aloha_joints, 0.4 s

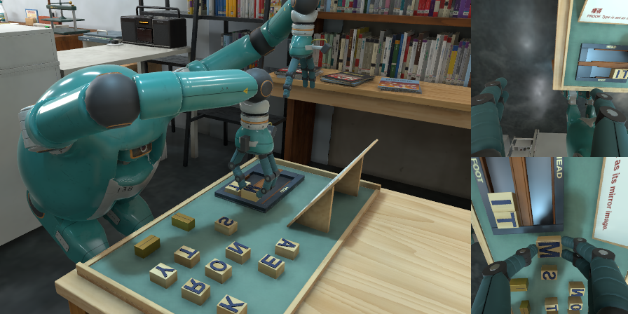R joints 146 46 -90 90 112 -87 73, 527 -6 816, 1 -1 -100, 100 0 1, 35, tips 0 -26 145, 12 25 147, -12 26 147. L joints 160 94 -89 98 -63 115 -48, 464 340 973, 0 0 -100, 0 -100 0, 126, tips 0 75 145, 12 -74 147, -12 -74 147. Torso joints 228. Base. Camera 953 -725 1242, -51 77 -39, 83 56 1
[2.800, 1.643, -1.545, 1.708, -1.102, 2.006, -0.842, 1.00, 0.000, 0.075, 0.145, 0.012, -0.074, 0.147, -0.012, -0.074, 0.147, 2.553, 0.796, -1.578, 1.565, 1.952, -1.511, 1.273, 0.27, 0.000, -0.026, 0.145, 0.012, 0.025, 0.147, -0.012, 0.026, 0.147, 0.228, 0.000, 0.000, 0.000]

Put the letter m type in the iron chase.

[2.799, 1.644, -1.545, 1.710, -1.102, 2.005, -0.842, 1.00, 0.000, 0.075, 0.145, 0.012, -0.074, 0.147, -0.012, -0.074, 0.147, 2.603, 0.600, -1.559, 1.579, 1.984, -1.463, 1.483, 0.16, 0.000, -0.011, 0.140, 0.012, 0.013, 0.144, -0.012, 0.013, 0.143, 0.229, 0.000, 0.000, 0.000]
